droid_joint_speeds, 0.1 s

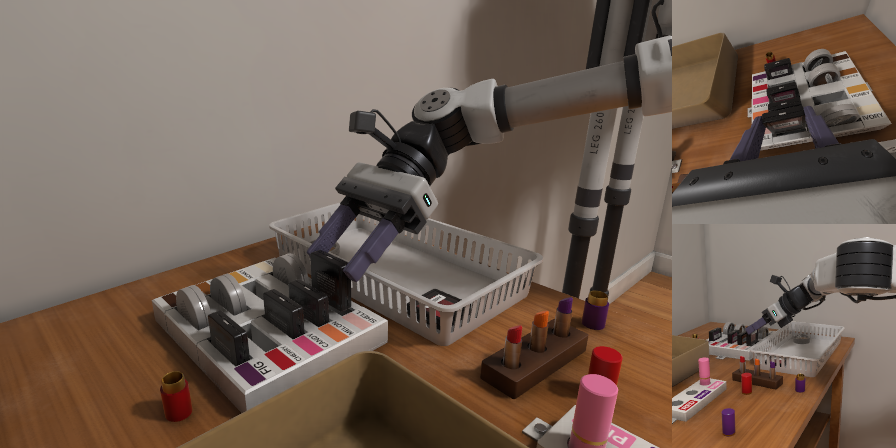R joints -27 95 103 104 -36 -63 92, 875 -225 83, 80 -12 -59, -15 -99 0, 55. Torso joints 574. Camera 1246 111 316, -69 -63 -36, -66 75 -3

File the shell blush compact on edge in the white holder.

[0.01, -0.04, 0.03, -0.02, 0.05, 0.01, -0.02, 0.54, 0.000]
